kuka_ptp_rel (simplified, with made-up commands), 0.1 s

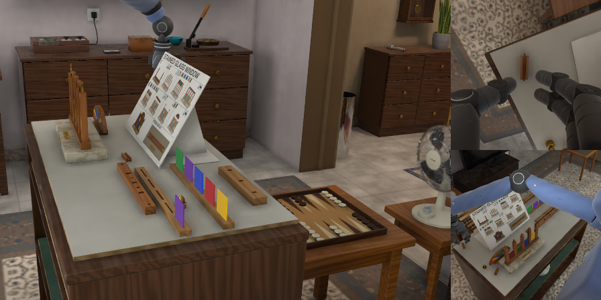R joints 102 -13 -125 53 -66 33 -88, 897 222 86, -3 -1 -100, -38 -92 2, 27, tips 0 -26 177, 15 24 178, -15 24 178. Torso joints 686. Base. Camera 349 -1748 610, 36 87 -34, 93 -37 4

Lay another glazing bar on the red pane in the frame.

PTP_REL {A1 -0.37, A2 -0.07, A3 -0.21, A4 -0.31, A5 0.32, A6 -0.07, A7 -0.67}
